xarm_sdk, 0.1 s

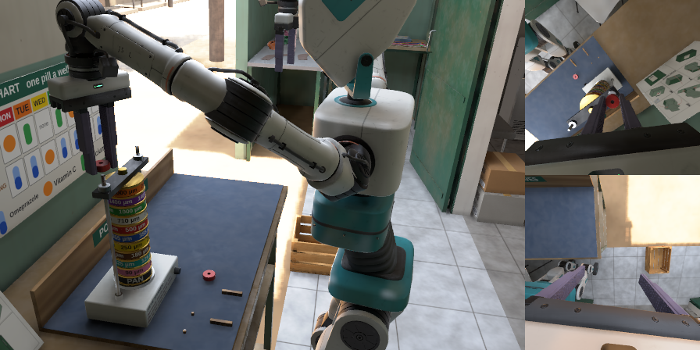R 373 -415 1279, 0 0 -100, 0 -100 0, 128. L 465 450 1244, 0 0 -100, 35 94 0, 31. Base. Camera -65 1078 1596, 29 -86 -43, -94 -33 3
right.set_servo_cartesian([372.9, -414.6, 1278.9, -180.0, 0.0, 0.0])
right.set_gripper_position(850)
left.set_servo_cartesian([464.7, 450.2, 1244.4, 180.0, 0.1, 159.3])
left.set_gripper_position(205)
base.move(0.0, 0.0, 0.0)

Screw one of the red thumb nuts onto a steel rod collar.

left.set_servo_cartesian([463.8, 449.8, 1240.4, 180.0, 0.0, 159.3])
left.set_gripper_position(2)
